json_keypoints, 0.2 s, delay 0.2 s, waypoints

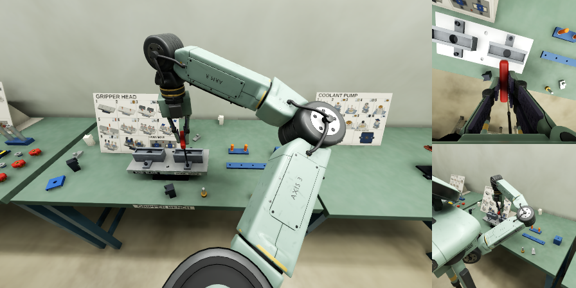R 622 126 236, 0 0 -100, 24 -97 0, 15. Base. Head 1 41. Camera 241 2 539, 76 2 -65, 2 -100 0
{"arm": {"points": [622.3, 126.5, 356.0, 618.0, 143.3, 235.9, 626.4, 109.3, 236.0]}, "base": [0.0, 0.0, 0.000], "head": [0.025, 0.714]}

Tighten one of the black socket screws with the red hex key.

{"arm": {"points": [621.7, 127.5, 356.2, 615.1, 134.8, 236.2, 628.3, 119.8, 236.2]}, "base": [0.8, 1.0, 0.001]}
